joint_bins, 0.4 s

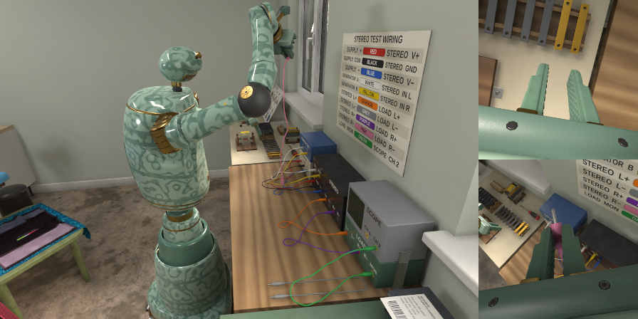R joints 117 25 -51 90 120 -102 55, 506 -28 634, 53 62 -57, 76 -65 -1, 10. L joints 2 60 17 108 91 -101 40, 444 505 160, 39 1 -92, 1 -100 -1, 23. Torso joints 312. Base. Camera 272 -1104 707, 2 91 -41, 100 -5 -7

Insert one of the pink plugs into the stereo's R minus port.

106 151 112 179 116 133 158 1 128 128 128 128 128 128 128 53 128 128 128 128
